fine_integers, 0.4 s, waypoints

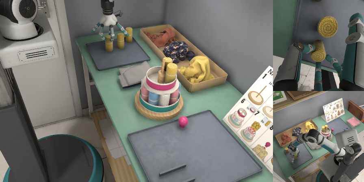R 510 331 880, 0 0 -100, -55 -84 0, 44, tips 0 -30 146, 109 -35 133, 18 24 146, -18 25 146, -110 -36 132. Base. Camera 91 -933 1574, 34 69 -65, 91 -42 3
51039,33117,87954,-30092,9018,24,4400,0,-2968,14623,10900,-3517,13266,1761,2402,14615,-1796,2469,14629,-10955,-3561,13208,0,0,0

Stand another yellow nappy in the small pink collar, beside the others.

51076,28314,93173,-30423,7860,19,2705,0,-2398,14395,10456,-3373,13626,1502,2097,14456,-1538,2106,14470,-10373,-3368,13701,10,-6,0
